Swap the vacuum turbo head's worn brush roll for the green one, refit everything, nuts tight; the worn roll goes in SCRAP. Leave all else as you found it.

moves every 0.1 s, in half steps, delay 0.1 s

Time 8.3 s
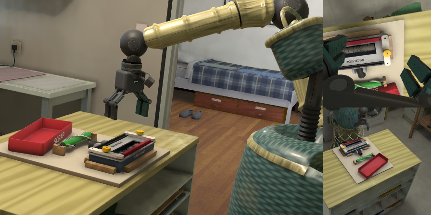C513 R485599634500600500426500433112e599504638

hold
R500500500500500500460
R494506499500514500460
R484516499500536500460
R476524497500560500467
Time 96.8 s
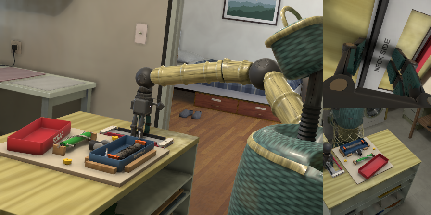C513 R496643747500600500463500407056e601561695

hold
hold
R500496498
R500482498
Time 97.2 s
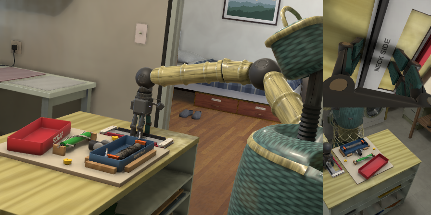C513 R496643747500600500463500407064e601561695

R500464498500498500500
R498440498500484500500
R498426491500466500500e506482493
R499422465500450500500e518476494
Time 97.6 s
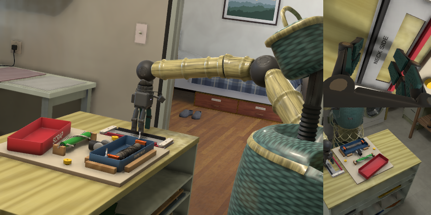C513 R496635747500600500468500405064e602559693

R502430435500438500500e528468492
R501448408500434498500e533468491
R500468394500434498500e532474493
R501486390498434500500e531480496
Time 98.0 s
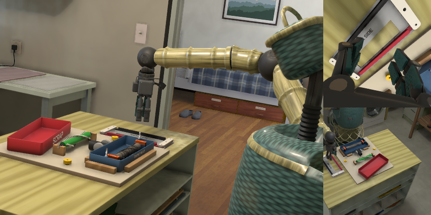C513 R496620731500600501517501401064e607552691

R501492390498434500500e527486498
R500496385498434500500e521490498
R500500385498434500500e515494499
R502502386498434500500e510496500
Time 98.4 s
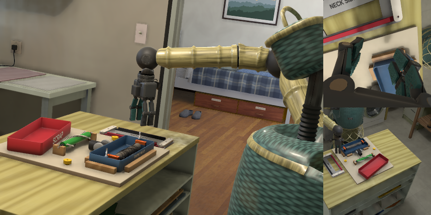C513 R496618707500600501562501422064e614548690

R501502390496436499500e504500501
R499502410496444499500e498502502
R500502434498456500500e496504501
R499502465498476500500
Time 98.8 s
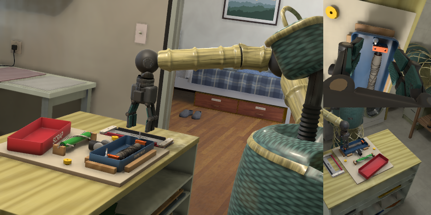C513 R496618686500600501590500457064e615547690

hold
hold
hold
R500518498500500500486
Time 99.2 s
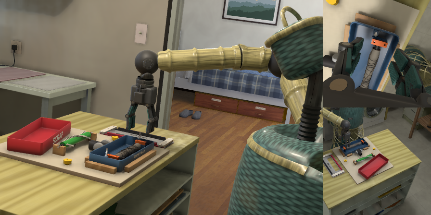C513 R496618683500600500593500463064e615548690

R502538498
R502546498
R502544498
R500534498e498516510
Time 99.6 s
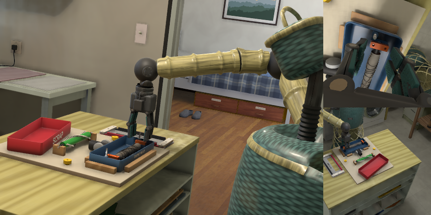C513 R497625683500600500593500463050e614550691

R500524498
R500512500
hold
hold
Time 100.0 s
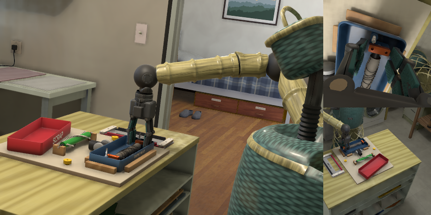C513 R497631683500600500593500463050e614552693

hold
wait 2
R500500498500500500460
R500500498500500500460
R500500500500500500460
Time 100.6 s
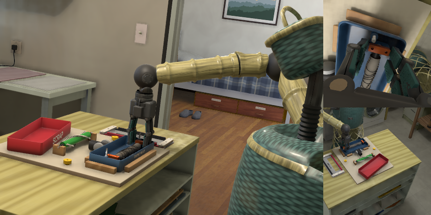C513 R497631683500600500593500463046e614552693

R500500500500500500490
R500494500500500500490
R500484500500500500490
R496472499
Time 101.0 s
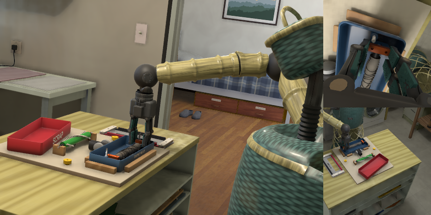C513 R497630683500600500593500463039e614552693

R490464500
R468466507
R437474515e443504490
R413484523e421512487
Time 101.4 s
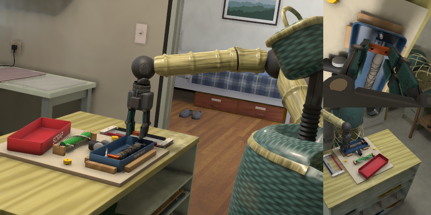C513 R492623684500600500593500463039e612549691

R403496524e408516483
R401508524e406524480
R405528523
R426548519
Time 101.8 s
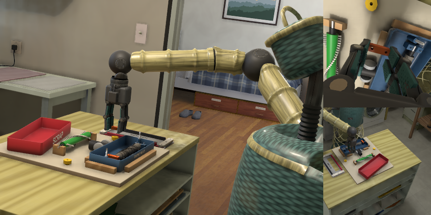C513 R471623690501600499593499463039e592553687

R461562512
R487558503
R498548500e498524512
R500532500
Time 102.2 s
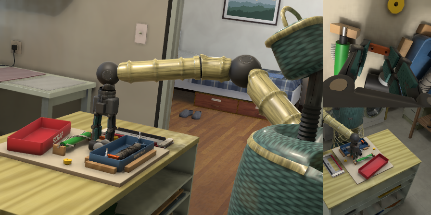C513 R464635692500600500593500463039e581560686

R500522500
R500512498
hold
hold
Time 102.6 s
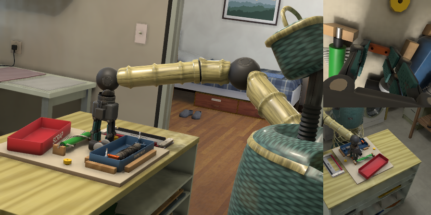C513 R463638692500600500593500463039e581562687

R500504500500500500511
hold
hold
hold
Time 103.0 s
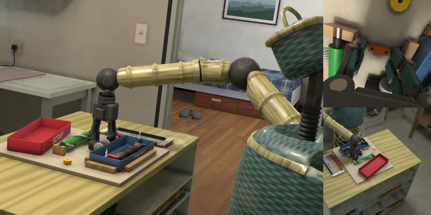C513 R463639692500600500593500463050e581562687

R500500500
R500488500
R500470500
R500448498
R501434494e506476491
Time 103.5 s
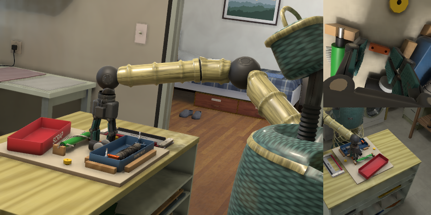C513 R463636692500600500593500463050e582561687

R508432473e512470490
R516440446e517464487
R522456425
R527474412
